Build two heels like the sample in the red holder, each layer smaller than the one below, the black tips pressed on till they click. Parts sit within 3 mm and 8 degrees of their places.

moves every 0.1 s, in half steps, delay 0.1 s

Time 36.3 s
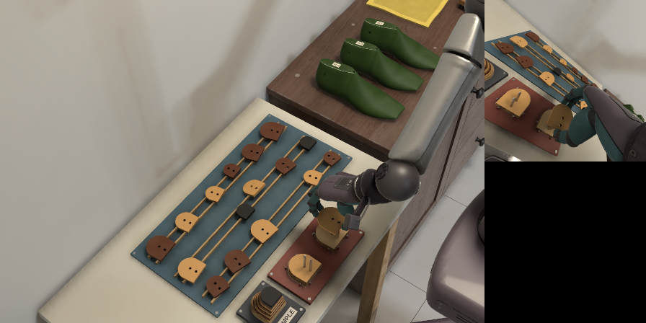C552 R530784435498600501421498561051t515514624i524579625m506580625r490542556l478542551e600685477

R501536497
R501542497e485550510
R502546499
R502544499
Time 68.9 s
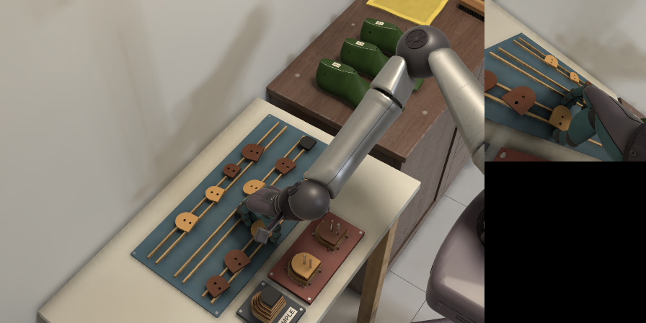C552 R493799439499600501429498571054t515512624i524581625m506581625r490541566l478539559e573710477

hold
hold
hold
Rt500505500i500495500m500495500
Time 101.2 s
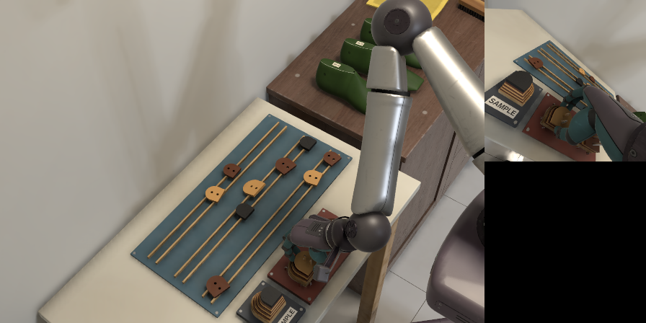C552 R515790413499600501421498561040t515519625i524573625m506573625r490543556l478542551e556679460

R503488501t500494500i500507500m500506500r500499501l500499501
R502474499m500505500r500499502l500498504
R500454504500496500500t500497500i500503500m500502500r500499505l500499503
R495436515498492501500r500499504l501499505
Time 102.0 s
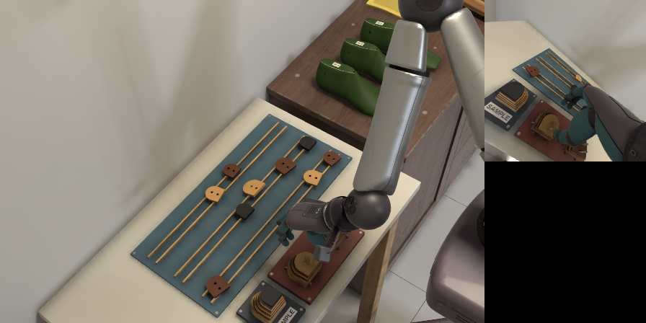C552 R513780417498600499416499554052t515513625i524580626m506580625r490540564l479539558e568663457

R453518609483418505500
R454522613482416503500
R453522615481416501500
R453522614482416498500
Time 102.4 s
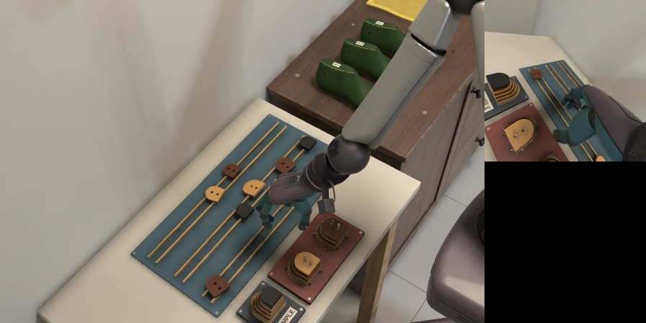C552 R505782433499599489401501514052t515514625i524580626m506580625r490540566l479539560e583662463

R451522614481418497500
R450524612483418494500
R452524607484418491500
R456522599487420488500
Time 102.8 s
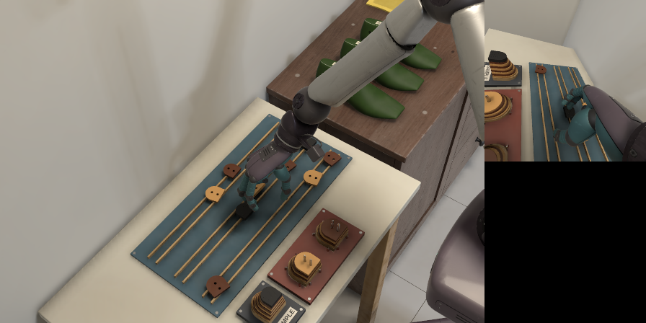C552 R496785451507598480405501468052t515514625i524580626m506580625r490540566l479539560e575669465

R463522586489430487500
R475528562492452490500
R486532536496474495500
R495524515499490498500
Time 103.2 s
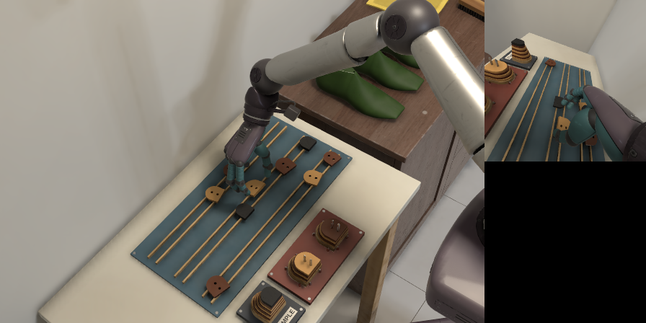C552 R490789464520596479423502436052t515514625i524580626m506580625r490540566l479539560e561687467

R500512504
hold
hold
hold
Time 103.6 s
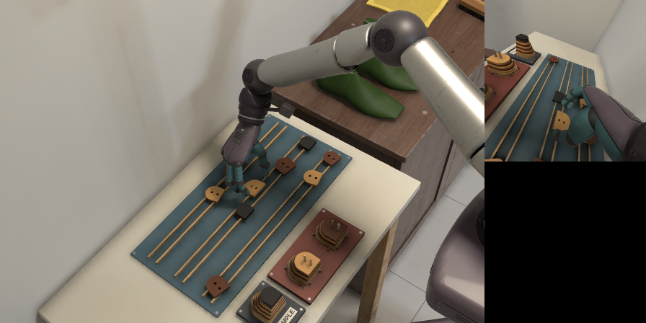C552 R489793467523595479428503431052t515514625i524580626m506580625r490540566l479539560e558692467

R499516503
R497532503499500498500
R498540501
R503536497
R505524496
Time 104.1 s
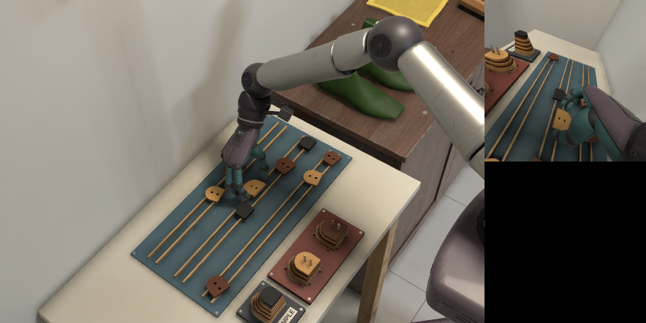C552 R489797468524595479428503431052t515514625i524580626m506580625r490540566l479539560e557696467

hold
R504504499
Rm500501501
hold
Rm501501501
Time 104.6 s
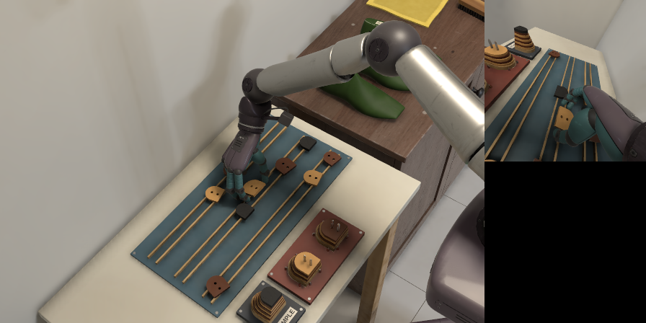C552 R489799467524595479428503431052t515514625i524580626m506580625r490540566l479539560e557698467

Rt500505500i500495500m500496501
R501500497500500500500m500495500
Rt500505500i500495500m500495500
Rt500505500i500495500m500495500
Rt500501500i500499500m500499500
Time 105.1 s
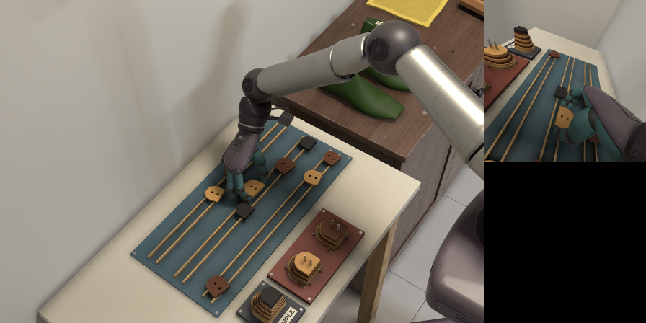C552 R489799467524595479428502431044t515518625i524576626m506576625r490540566l479539560e557698467

Rt500505499i499498499m500498499r500500499l500500499
R502498499t500510498i499496499m500496499r500500497l501500497
R502496499t500511498i499495499m500495499
R503484497t500511498i500494499m500493499r500500497l501501497
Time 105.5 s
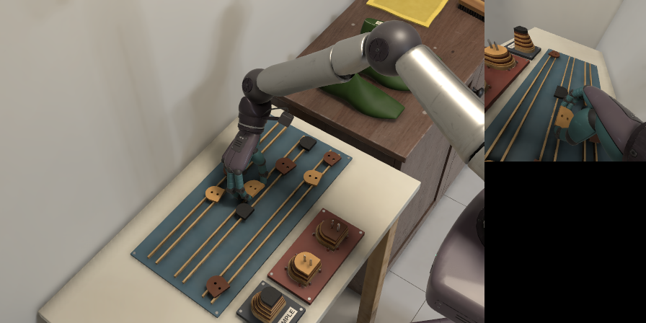C552 R489799467524595479428503431041t516519624i523574625m507576625r490540564l479539558e557698467

R509466494r500500497
R526448474501500504500l500500498
R553438444506500510500r500500497l500500498
R582438414513500516500
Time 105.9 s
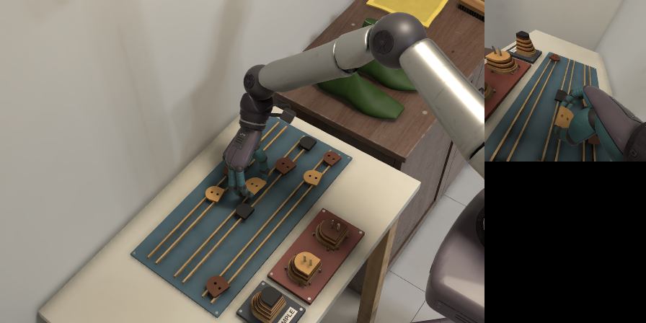C552 R491794465523595479428502431040t515519624i524573625m507575625r490540561l479540555e558694467

R602442388516498519500r500501497l500501498
R615448377517498521500e602372481
R619454371517498521500e604388476
R619458371515498522500t501511498r499501498l500501498e606406475
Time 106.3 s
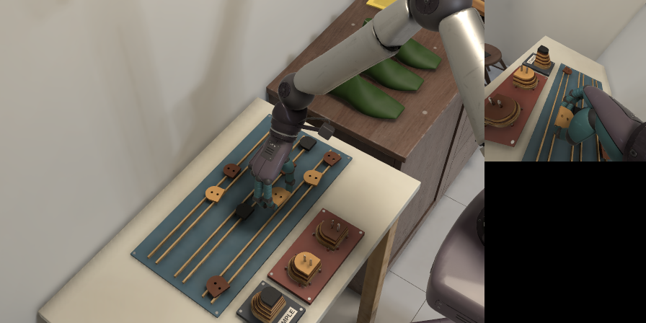C552 R503786451514598487428501431040t515519624i524573625m507575625r491541558l479541553e573672466

R615460377514498520500e605426478
R596474395513498516500
R571496424509500512500
R542512453505500507500
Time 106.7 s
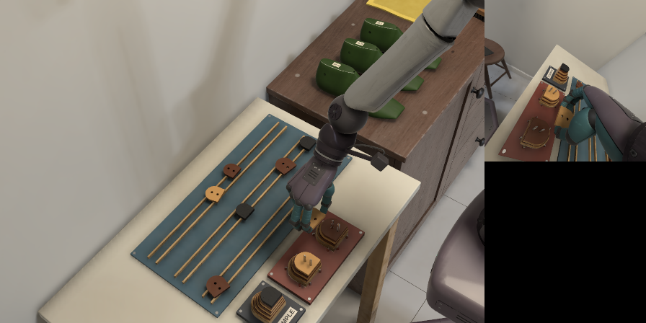C552 R522780431502600497429499430040t516519624i524573625m507575625r490542556l478542551e589659462

hold
R509506490
hold
hold
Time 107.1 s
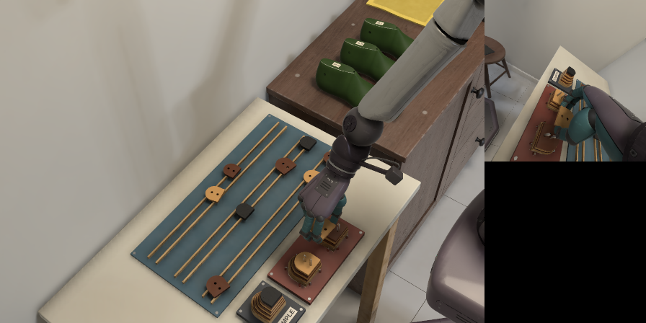C552 R525782427500600498429498430040t516519624i524573625m507575625r490542556l478542551e593660463

hold
hold
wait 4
R515500511501496502500
R528500521501492502500
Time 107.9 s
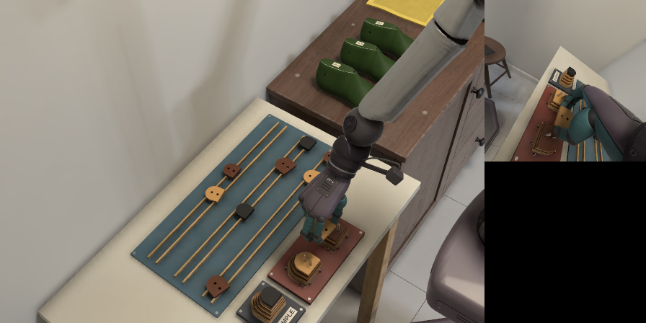C552 R526782427500600498429498430040t516519624i524573625m507575625r490542556l478542551e593660463

R540500531500490504500
R542502531500490504500
R531506524
R518508512
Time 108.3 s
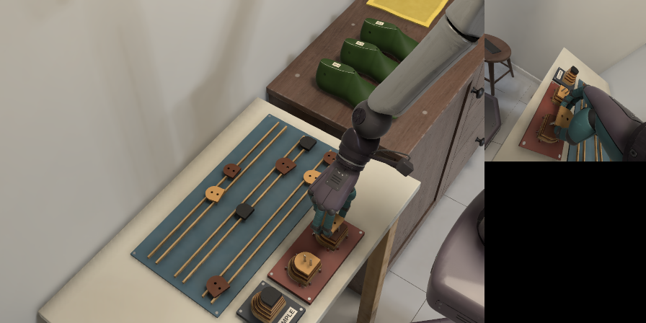C552 R530782431498600498432497427040t516519624i524573625m507575625r490542556l478542551e599660465

R509510505
R504510500
R504510499
R502510499
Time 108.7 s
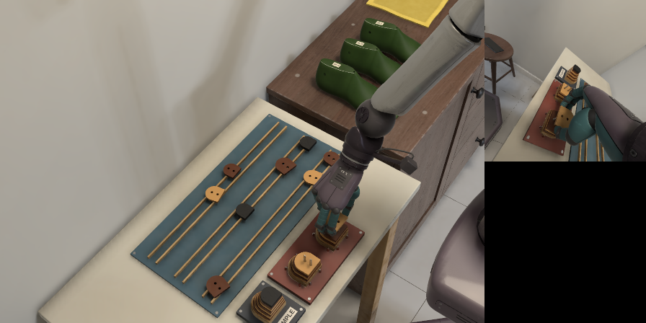C552 R533784432497600498433497426040t516519624i524573625m507575625r490542556l478542551e601662466

R502508499
hold
hold
hold
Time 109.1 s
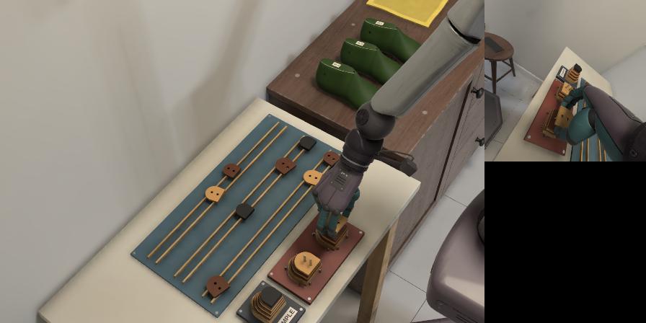C552 R533785433497600498433497426040t516519624i524573625m507575625r490542556l478542551e601663467

R502506499
R501514497
R501522497
R499524498
R502520499
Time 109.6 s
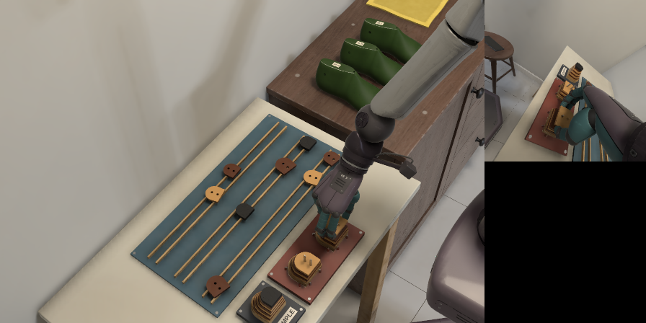C552 R533788432497600498433497426040t516519624i524573625m507575625r490542556l478542551e600665468

R502514499
R502508499
hold
hold
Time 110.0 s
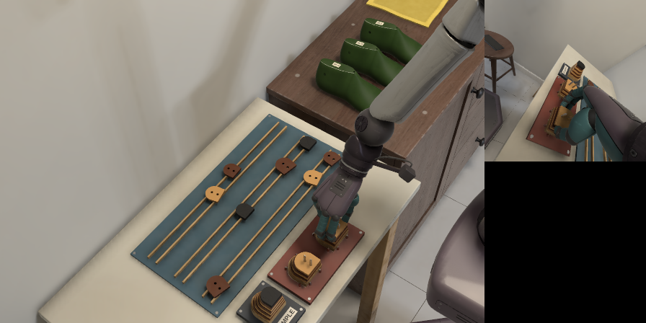C552 R533790433497600498433497426040t516519624i524573625m507575625r490542556l478542551e599668469

hold
Rt500509499i500496500m499495499r500501500
R502498499t500503500i500499500m500498500
R502496499t500499500i500501500m500501500r500499500
R502494499t500497500i500503500m500503500r500499500
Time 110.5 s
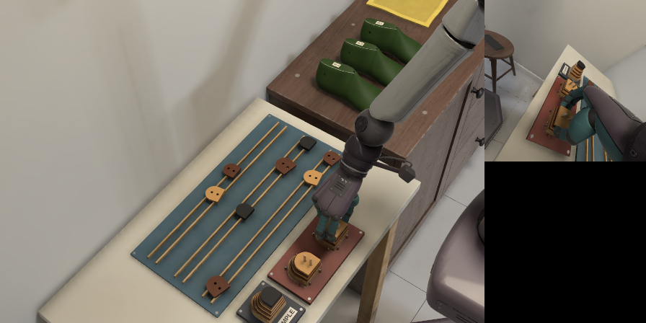C552 R533790433497600498433497426041t516519624i524574625m506575626r490542556l478542551e599668470

Rt500496500i500505500m500505500
R499494498
R499486503500502500500m500502500r500499504l500499501
R494478511500508500500r500499503l501498505
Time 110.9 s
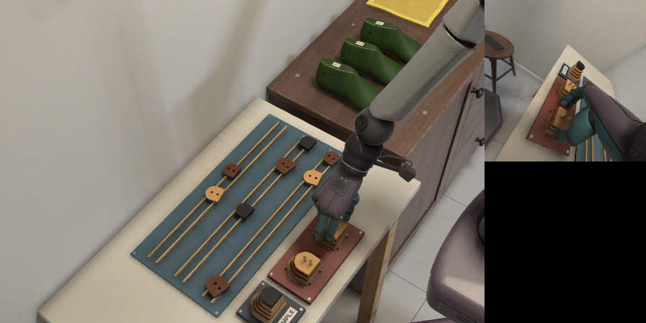C552 R533789433497600498433497426050t516515625i524579625m507580626r490541556l478542551e599667469

R485480532500530500500r500499507l500499504
R473488556500554500500l500499503
R463498575500574500500t499499500i499501500r500499503l500500502
R460502585500582500500r500500502
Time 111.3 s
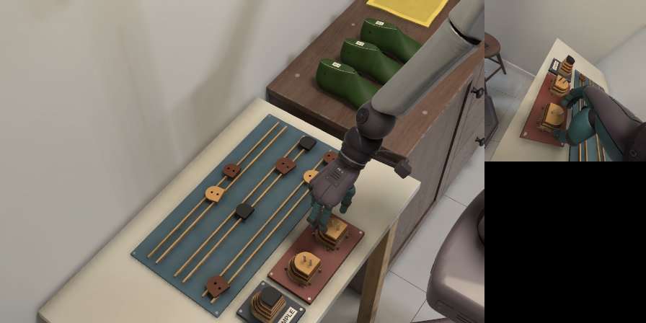C552 R530787438497600498421497439051t516514625i524579625m507580626r490540563l478540556e602665468

R459504587500584500500i500501500r500500502l500500502
R458504588502584499500
R458504588502584499500l500500502
R456504589502586499500r500501501e493522514
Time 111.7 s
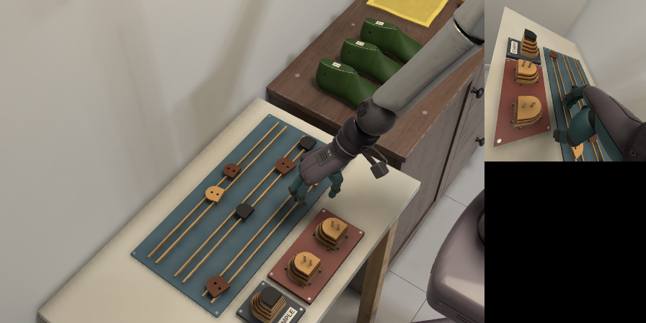C552 R523787452497600499402497481052t515513625i524580625m507580626r490540565l478540558e605667470

R458504588500586500500l501500501e486526514
R458504588500586500500e478528515
R458504588500584500500e465528514
R458502588502584499500l500499501e455526511
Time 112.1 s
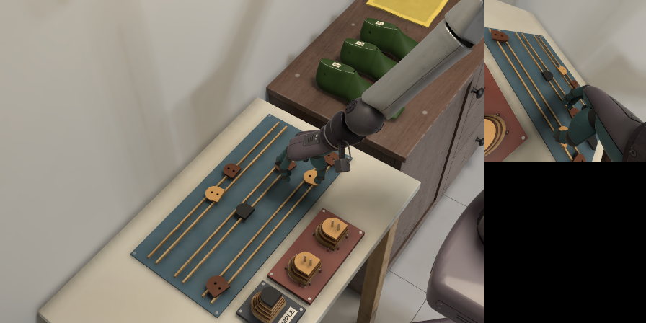C552 R516788465498600500403498522052t515513625i524580625m507580626r490540566l479540559e603671472

R458504583502584499500e444526510
R460504578502580499500e441530508
R469516558500560500500e450532509
R482524535
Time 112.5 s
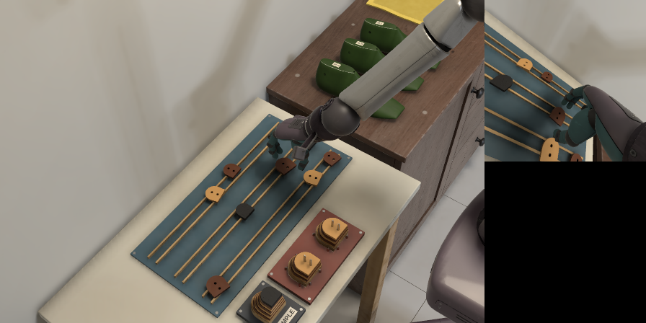C552 R509789481499600501426498567052t515513625i524580625m507580626r490540566l479539560e595675473

R491524516
R498514505502506499500
hold
hold
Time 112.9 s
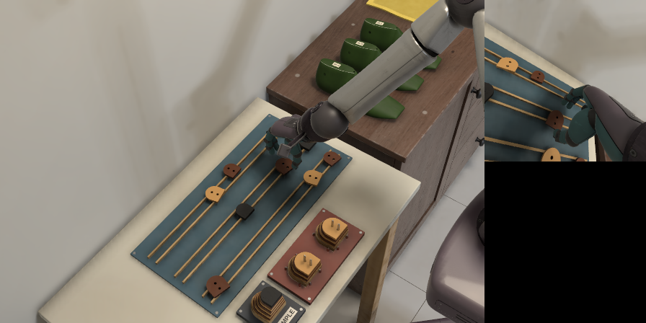C552 R507793484499600501434499575052t515513625i524580625m507580626r490540566l479539560e591679474

hold
hold
R502514499t500503500i500498500m500498500l500500499
R502530499t501508499i499496500m500496499r500500498l500501498
R502540499t500503500i500499500m500498500r500499500l501500500
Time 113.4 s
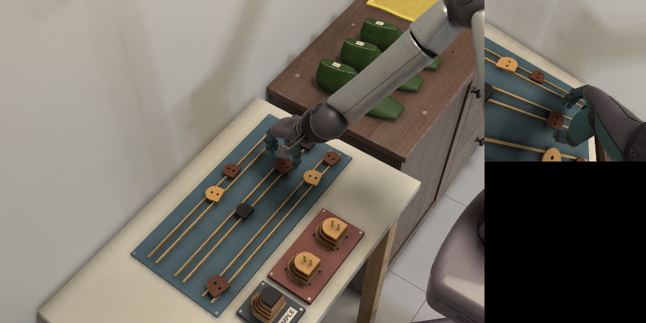C552 R507793484499600501434498575051t515514625i524580625m507580626r490540566l478539560e590680475

R500536500t500506499i500496499m500496499r500500499l501500499
R501524497t500498500i501500500m500500501r500500501l500500501
R501512497i500501500m500501500
Rl500500501
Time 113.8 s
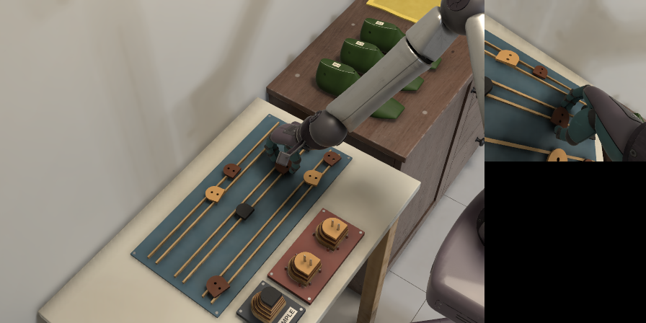C552 R507799484499600501434499575041t515520624i524576625m506576625r490540565l479539559e589685476

hold
Rt500499500
hold
Rt500505500i500495500m500495500
Rt500505500
Rm500495500
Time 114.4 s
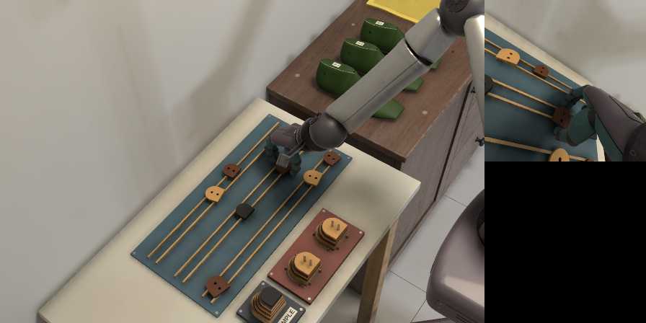C552 R507800484499600501434498575046t515517624i524578625m507578625r490540566l479539560e589685476

R503498497t500499500i500496500m500495500
Rt500503500i500499500m500498500
Rt501511498i499497499m500497498r500500497l500500498
R502498499t501518497i499494499m499494498l501500497
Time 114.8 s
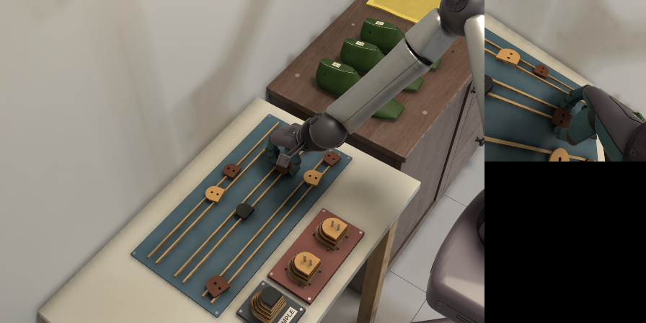C552 R507800484499600501434498575039t515519624i524572625m507573626r490540566l479539560e589685476

R502494499i499493499m499493498r500500497
R503486497t501516497i499491499m500491498r500500497l501501497e506494500
R503474492i499490498r500500497
R512464471500498500500r500500497l500500498
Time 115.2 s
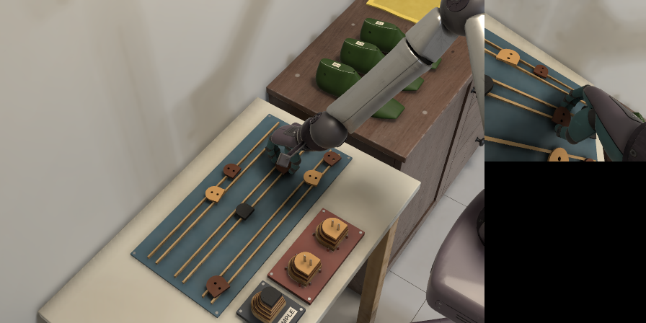C552 R507799484499600501434498575036t515522624i524573625m506573625r490540562l479539556e589685476

R524458441500492500500t501516496r500500497l500500498
R537458410500488500500e528462489
R547458385500486500500t501517496r500501497l500501498e528464489
R555458373500484500500e525468488
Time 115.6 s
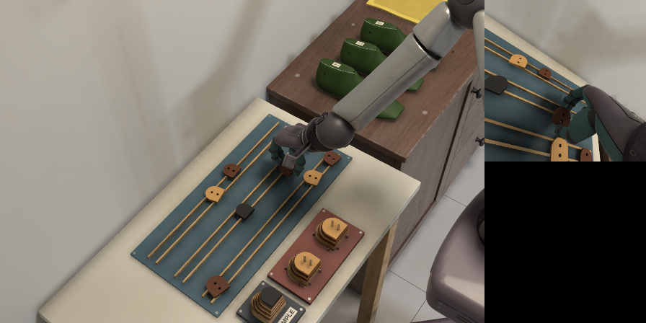C552 R509794478499600501432498574036t515522624i524572625m506572625r490540559l479540554e592679475

R556458366500484500500e518466486
R554460371500484500500r499501499l500501499e512468487
R551464381500486500500e504474488
R544468399500488500500
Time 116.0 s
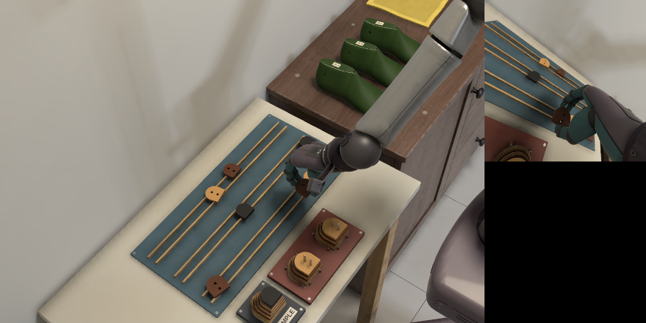C552 R519786456499600502426498567035t515522624i524572625m506572625r490541557l478541552e596674473

R534476422500490500500r500502499
R522484448
R512492471
hold
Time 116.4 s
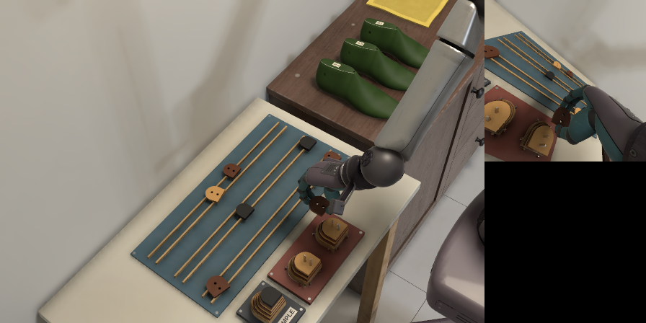C552 R524782442498600502422497562035t515522624i524572625m506572625r490543556l478542551e595671471

hold
hold
hold
R514498486498500501500
R526498474
